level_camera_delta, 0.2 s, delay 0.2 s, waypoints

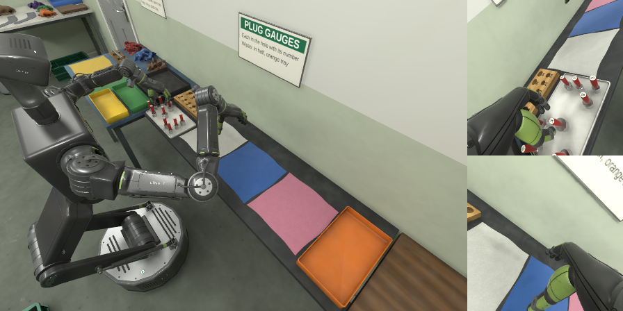R -24 616 701, 0 100 0, 77 0 64, 96, tips 15 -12 123, 21 106 124, 4 106 125, -13 107 122, -28 104 102. L -395 691 979, 0 100 0, -98 0 -18, 34, tips 15 -22 124, 24 -72 126, 6 -72 126, -10 -41 66, -21 -39 60. Base. Camera 794, -1 75 66, 100 1 0

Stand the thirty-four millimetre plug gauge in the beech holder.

R500500500500500500500 L499511500500500500498t500500500i500500500m500502500r500500499l500500500 B501499500
